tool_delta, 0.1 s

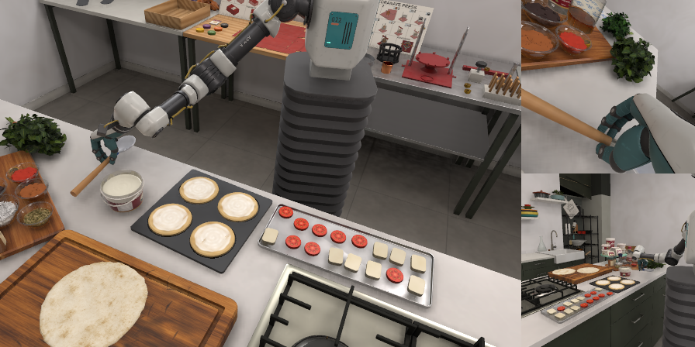R -429 711 882, -3 100 -7, -93 0 36, 11, tips 15 32 124, 25 58 125, 6 58 125, -10 43 56, -22 42 51. Base. Camera 758, 4 64 77, 100 -6 0

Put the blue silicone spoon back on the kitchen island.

R501499514500500507489t503524491i496486495m500490495r500500500l501499500 B500500500
